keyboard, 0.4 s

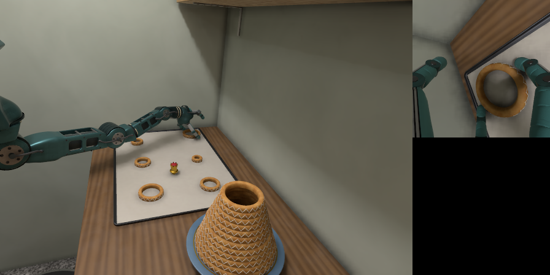R -27 540 1246, 50 74 46, -54 67 -51, 123, tips 0 -71 153, 60 35 153, -60 34 153. Base. Camera 583, 3 43 90, 100 -7 0

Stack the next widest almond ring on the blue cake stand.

> f1 z4 thumb 0 -1 -1 index 3 2 -1 middle -4 3 -1
